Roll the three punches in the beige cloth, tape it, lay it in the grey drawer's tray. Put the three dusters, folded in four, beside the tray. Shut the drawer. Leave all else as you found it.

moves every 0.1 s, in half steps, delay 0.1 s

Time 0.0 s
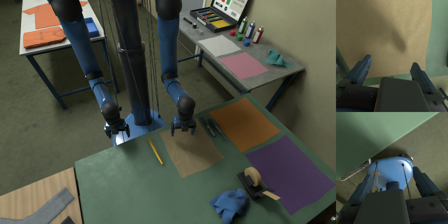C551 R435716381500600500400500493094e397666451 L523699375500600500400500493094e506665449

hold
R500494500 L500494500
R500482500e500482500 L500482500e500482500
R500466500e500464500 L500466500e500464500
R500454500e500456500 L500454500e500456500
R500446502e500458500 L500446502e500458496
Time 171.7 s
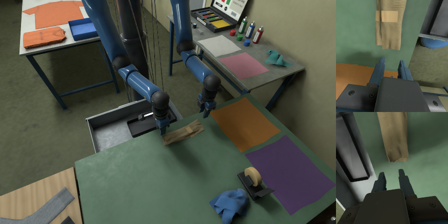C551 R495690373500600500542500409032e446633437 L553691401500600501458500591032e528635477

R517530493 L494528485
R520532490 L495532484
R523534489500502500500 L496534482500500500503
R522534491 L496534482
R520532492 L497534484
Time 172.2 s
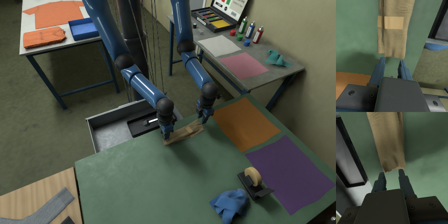C551 R500699371500600500542500409032e450629433 L552699396500600501458499591032e529632473

R510534495 L499534491
R503536499 L499536497
R499530502 L500528500
R500520500 L499520502
R500510500 L499510502
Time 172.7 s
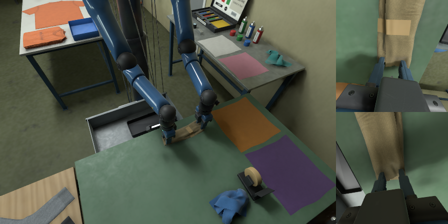C551 R502708370500600500542500409032e454625429 L552708395500600501458499591035e529629469

L500504500499500502497
hold
hold
L499498502500500500509
hold
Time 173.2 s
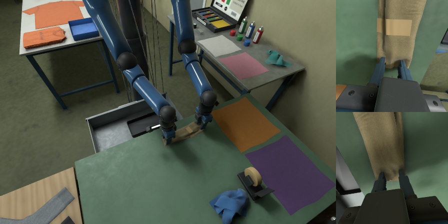C551 R502709370500600500542500409032e454625429 L552709395499600500458499591032e530629468

hold
hold
hold
R500502500 L500502500
R500504500
L500502500
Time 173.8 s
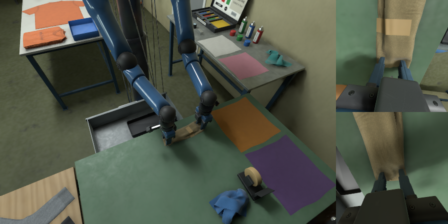C551 R502709370500600500542500409032e454625429 L552709395499600501458499591034e530629468

R500502500 L500502500
R500504500 L500502500
R499506502 L500502500
R497506501 L500504500
R497508501
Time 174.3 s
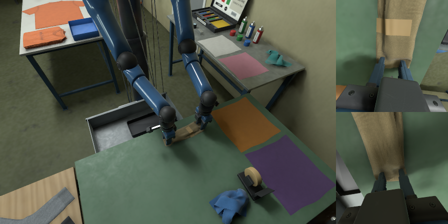C551 R502710370500600500542500409032e454624428 L552710395499600501458499591034e530629468

hold
R499506502500500500495 L500504500500500500494
hold
L500506500
hold
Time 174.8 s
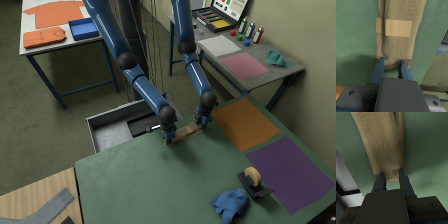C551 R503710370500600500542500409032e454624428 L551710395499600500458499591033e530629468

hold
L501504498
R498506499500500500496 L501504498499500497496
hold
R498508499500500500495 L501506498500500500494
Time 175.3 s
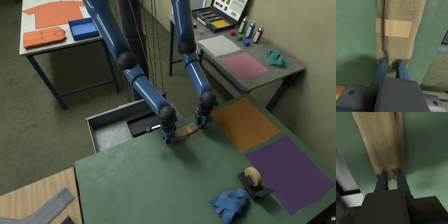C551 R502710370500600500542500409023e454624428 L551710395500600500458500591025e530629468

hold
R499506497500500500495 L503504499501500498495
hold
R498506499499500502496 L501506498500500500495
R498508499
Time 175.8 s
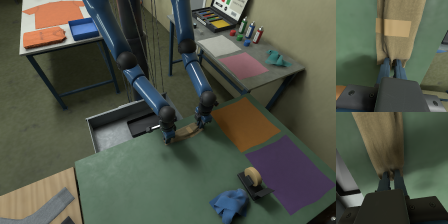C551 R502710370501600500542500409011e454624428 L551710395500600500458500591010e530629468

R498508499500500500495 L502506501500500500495
R498506499502500501495 L502506501501500498495
L501506498
R498508499
L500506500500500500500
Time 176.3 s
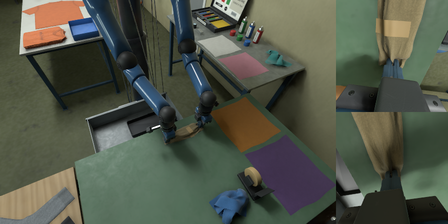C551 R503710370500600500542500409004e455624428 L551710395500600500458500591004e530629468

hold
hold
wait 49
R501502498 L501502498
hold
L501502498
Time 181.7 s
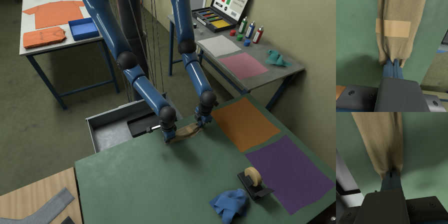C551 R503710370500600501542500409003e455624427 L551710395500600500458500591004e530629468

hold
R500500500 L500500500
hold
hold
hold
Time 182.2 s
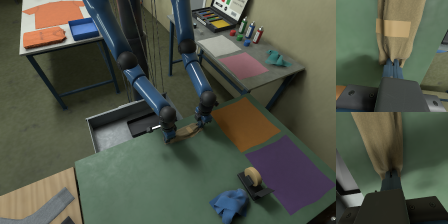C551 R503710370500600501542501409003e455624428 L551710395500600500458499591003e530629468

hold
R500500500 L500500500
hold
hold
hold
R500500500500500500506 L500500500500500500506
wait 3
L500500500500500500497
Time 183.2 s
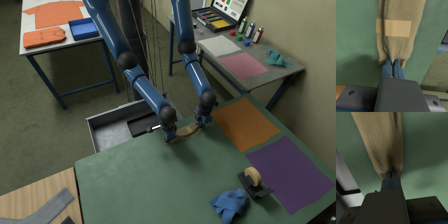C551 R503709370500600501542501409008e455624428 L551710395500600500458499591009e530629468

R500500500500500500497
hold
hold
R500500500500500500509 L500500500500500500504
hold
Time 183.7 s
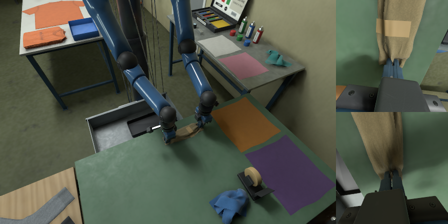C551 R503710370500600501542501409003e455624428 L551710395500600500458500591004e530629468

hold
hold
hold
L500500500500500500497
hold
hold
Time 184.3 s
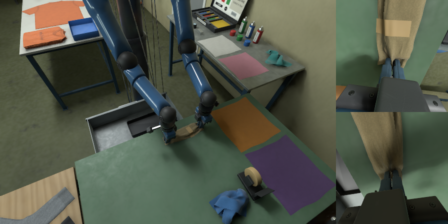C551 R503710370500600501542501409008e455624427 L551710395500600500458499591009e530629468

L500500500500500500509
hold
hold
hold
hold
hold
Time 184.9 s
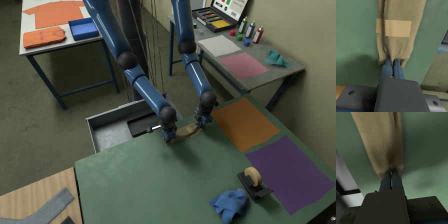C551 R503710370500600501542501409008e455624427 L551710395500600501458499591008e530629468

R500500500500500500495 L500500500500500500495
hold
hold
hold
hold
hold
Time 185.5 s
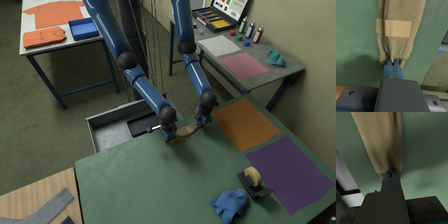C551 R503710370500600501542501409003e455623427 L551710395499600500458499591003e530629468

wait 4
R497500503 L499500502
R495498503498500499500 L499498502
R495492503 L499492502
R497484503 L499484502
R499480502 L499480502
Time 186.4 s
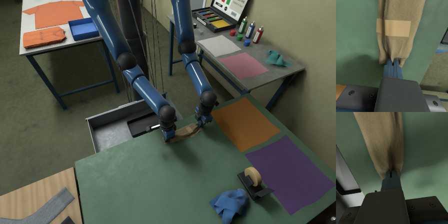C551 R502708371500600500542500409003e454625429 L551709395499600500458499591003e530629469

R499480502 L499480502
R499480502 L500480500
R499482502 L500480500
R500484500 L500484500
R499488502 L502488501
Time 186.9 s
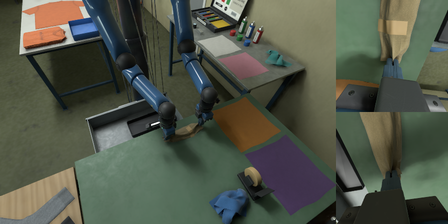C551 R502703371500600500542500409003e452627431 L551703395499600500458499591003e529630470

R499492502 L502492501
hold
R498498499
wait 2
R500496500 L499494502
R499494502 L499490502
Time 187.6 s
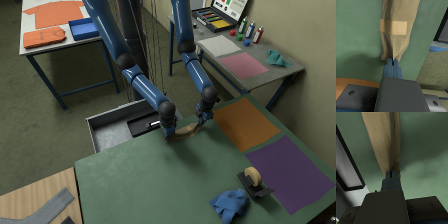C551 R502702371500600500542500409003e452628431 L552702395499600501458499591003e529630470

R499492502 L499486502
R499490502 L499482502
R497490501 L499480502
R497490503 L499480502
R499488502 L497480501
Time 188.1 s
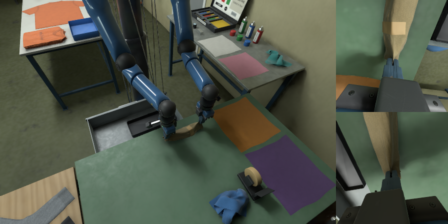C551 R502701371500600500542500409003e452628432 L551699395499600500458499591003e529631471

R499488502 L498480499
L500484500
R497494501 L500486500
hold
hold
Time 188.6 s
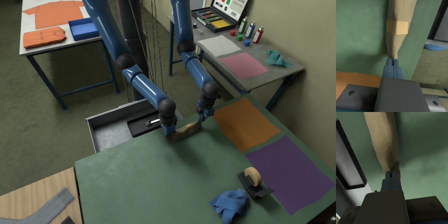C551 R502699371500600500542500409003e451628432 L551695395499600501458499591003e529631471

R499496502
hold
L499494502
R497488501 L499486502
R497478503 L499476504
R485478512 L496468507
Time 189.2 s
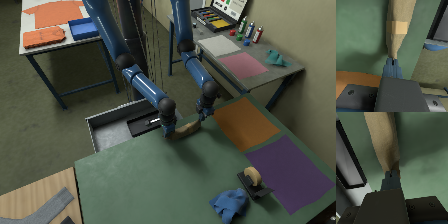C551 R502698371500600500542500409003e451629432 L551694395499600501458499591003e529631471

R475486523 L489466513
R466492533 L478476522
R463496536 L468488532
R463498536 L464496537
R463498534 L464496537
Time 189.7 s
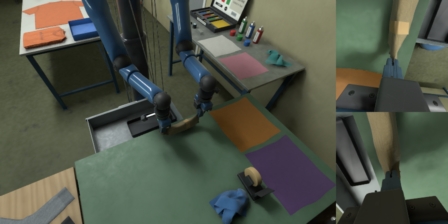C551 R496695378501600500542500409003e445635440 L547688399500600500458499591003e526634476

R463498534 L464498537
R463498534 L464498537
R463498534 L464498537
R463498534 L463496536
R463498536 L463498536
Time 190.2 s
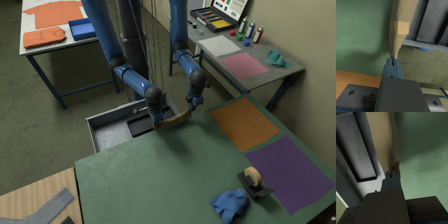C551 R487695387501600500542500409003e436640449 L537688409500600500458499591003e521640486

R463498536 L463498536
R463500534 L464498537
R464502532 L464498537
R464506530 L463504534
R463512530 L463510534
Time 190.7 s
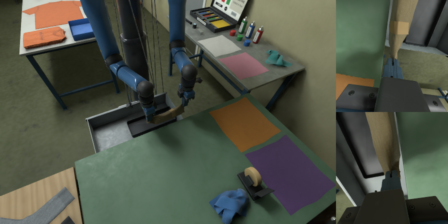C551 R477695396501600500542500409003e428644459 L527688418500600500458500591003e517643496

R463514530 L464512532
R463514528 L463512530
R463512528 L463514530
R463514528 L462514531
R465518528 L464516530
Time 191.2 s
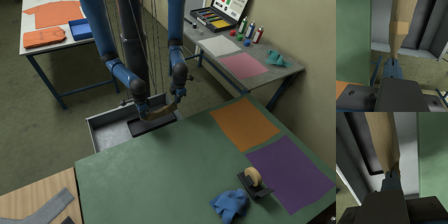C551 R467699404501600500542500409003e420646469 L517692426500600500458499591003e515645505

R470522526 L467518529
R476530521 L473528525
R481536519 L480538523
R483538520 L483542520
R483538520 L483542520
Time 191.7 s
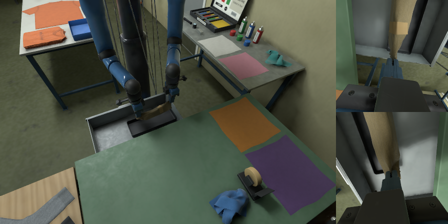C551 R460707411500600500542500409003e415646476 L509699433500600501458499591003e514646513

R481540519 L483542518
R483540518 L485542520
R487540515 L488542517
R490542509 L492544512
R494544504 L496546507
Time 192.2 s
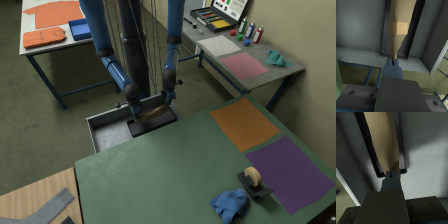C551 R456719415500600500542500409003e412645481 L505711438500600501458499591003e514646517

R500544500 L499548504
R500544500 L500548500
R500544500 L500546500
R500536500 L500536500
R500522500 L499526502
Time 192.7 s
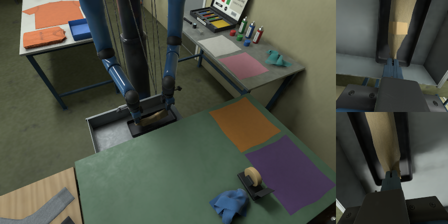C551 R455732416500600500542500409003e413646479 L504725439500600501458499591003e514646515

R500510500 L501512503
L501502503
hold
hold
L500498500
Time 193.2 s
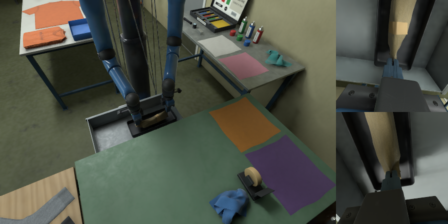C551 R455735416500600500542500409003e414646477 L504729439500600501458499591003e514646514

hold
hold
hold
R498500499 L500500500
R498504499 L500506500
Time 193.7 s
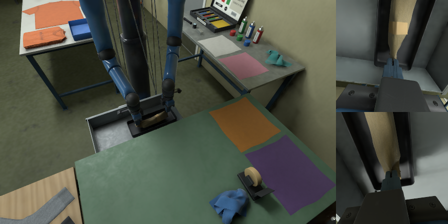C551 R455735416500600500542500409003e414646477 L504729439500600501458499591003e514646514

R500510500 L499512502
R500512500 L501516503
R499512502 L501516503
R500512500 L500516500
R500514500 L499520502
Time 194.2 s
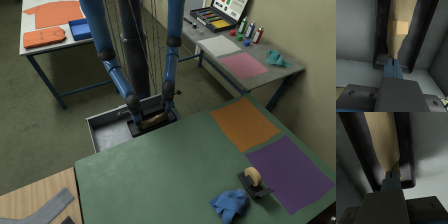C551 R455739416500600500542500409003e415646476 L504733439500600501458499591003e514646513

R500514500 L499520502
R499514502 L501518503
R499514502 L502518501
R497516501 L500520500
R498514499 L500520500
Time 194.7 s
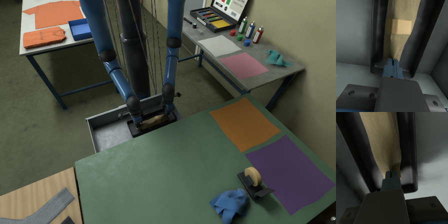C551 R455743416500600500542500409003e416646475 L505739439500600501458499591003e514645510

R498514499 L502520501
R501514498 L502518501
R500512500 L500514500
R500508500 L500510500498500499500
L500506500
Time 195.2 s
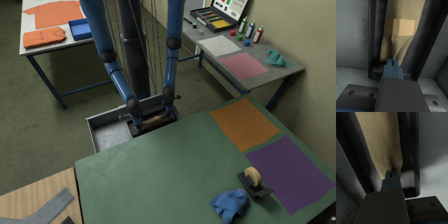C551 R455746416500600500542500409003e417646473 L505744439500600500458499591003e513645508

hold
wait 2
R499500502500500500519 L500500500500500500519
hold
hold
L500498500
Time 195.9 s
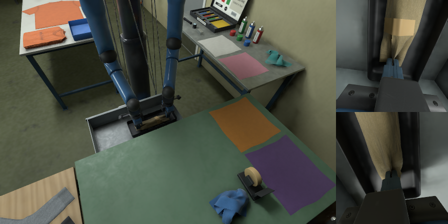C551 R455747416500600500542500409005e417646473 L505744439500600500458500591009e513645507

hold
hold
hold
hold
R498492499 L500490500
R498480499 L502476501
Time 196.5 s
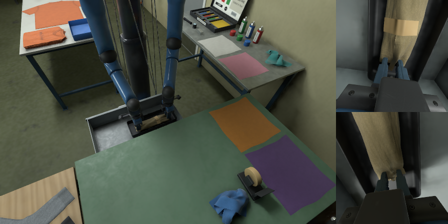C551 R455747416500600500542500409022e417646473 L505744439500600500458500591022e513645508

R498464499 L501456503
R498448499 L501438503
R498438499 L504428501
R498438499 L509426499
R499438497 L514426496
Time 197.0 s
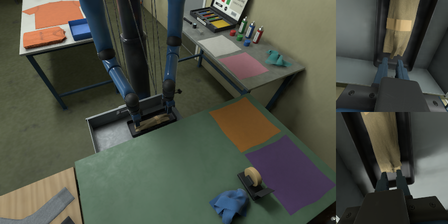C551 R454734416500600500542500409022e414646478 L505729439500600499458500591022e514646514

R499438491 L520426496
R498438489 L527430496
R498440489 L533436496
R500440487 L543446498503500499503
R499440483 L557456500
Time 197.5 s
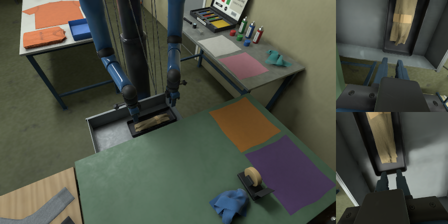C551 R453717413500600500542500409022e412645481 L513710438500600500458500591022e515646518

R500444475500500500503 L565462501500500500504
R501450466 L568462500
R500452462502500501505 L566462499501500498504
R499452460 L566462499
R499452460499500502500 L566464499
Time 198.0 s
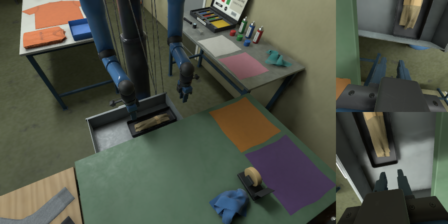C551 R453702405500600500542500409027e415646476 L530699438500600500458500591028e515646516

R499452460 L568462500500500500500
R499456464500500500503 L558466503
R499466472 L544474500
R499480483 L527486501501500498503
R500492494 L513494500
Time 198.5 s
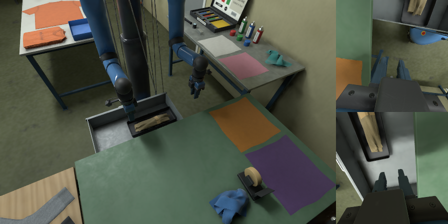C551 R453691396500600500542500409030e420646468 L545691438500600500458500591028e517645512

L502498501
hold
hold
hold
hold
B500502500
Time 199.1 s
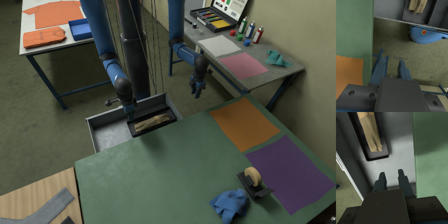C551 R453691395500600500542500409030e420645467 L546690438500600500458500591031e518645511

B500508500
R500498500 B500516500
B500525500
B500533500
B500540501
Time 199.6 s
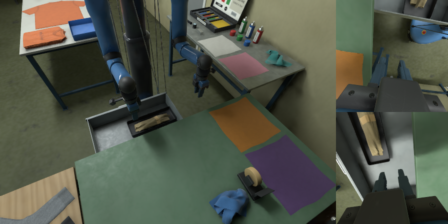C551 R460691398500600501542500409030e426645469 L552690441501600500458500591031e523645514

B500545501
B500550500
B500554500
B500556500
B500557501
